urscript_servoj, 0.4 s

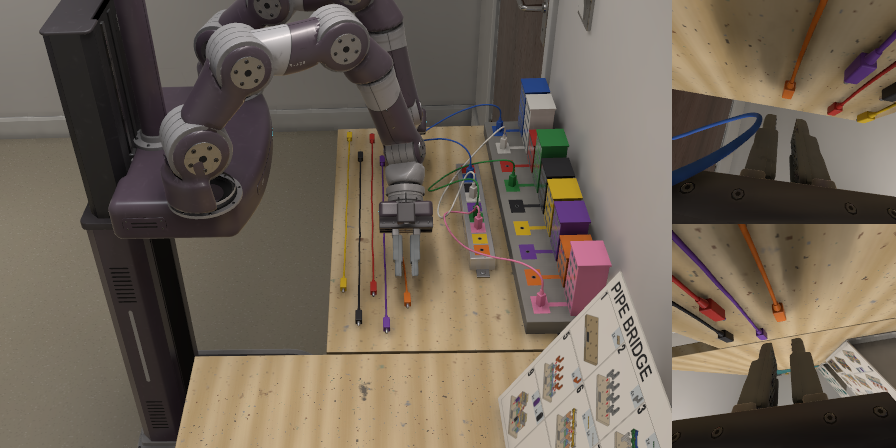R joints -21 35 41 85 124 -58 -20, 408 -223 61, -1 -76 -65, 100 -1 0, 18. L joints -16 48 17 104 113 -54 -13, 416 262 60, 1 77 -64, -100 1 -1, 18. Torso joints 695. Base. Camera 364 -1375 1049, -5 79 -61, 100 3 -5
servoj([-0.3704, 0.6071, 0.7222, 1.4845, 2.1652, -1.0179, -0.3534]) # right
rq_move(207) # right
servoj([-0.2715, 0.8330, 0.2903, 1.8145, 1.9728, -0.9410, -0.2353]) # left
rq_move(207) # left
set_torso([0.695])
set_base([0.000, 0.000, 0.0000])

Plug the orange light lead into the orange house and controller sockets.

servoj([-0.3623, 0.6518, 0.7401, 1.4562, 2.1274, -0.9927, -0.3141]) # right
servoj([-0.2584, 0.8776, 0.3044, 1.7825, 1.9422, -0.9280, -0.2053]) # left
set_base([0.000, 0.000, 0.0001])
